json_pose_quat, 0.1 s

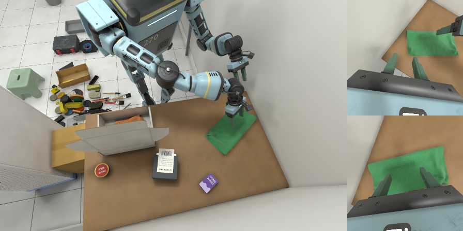R 682 49 107, 50 0 -87, 4 -100 2, 76. L 546 239 143, 70 -11 -70, -16 -99 -1, 40. Base. Camera 699 -468 901, -29 32 -90, 67 74 4
{"right": {"position": [0.682, 0.049, 0.107], "rotation": [0.005, 0.966, 0.021, 0.257], "gripper": 0.076}, "left": {"position": [0.546, 0.239, 0.143], "rotation": [0.027, 0.920, -0.075, 0.385], "gripper": 0.040}, "base": [0.000, 0.000, 0.000]}

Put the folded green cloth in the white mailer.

{"right": {"position": [0.682, 0.048, 0.104], "rotation": [0.004, 0.965, 0.020, 0.263]}, "left": {"position": [0.546, 0.238, 0.143]}}
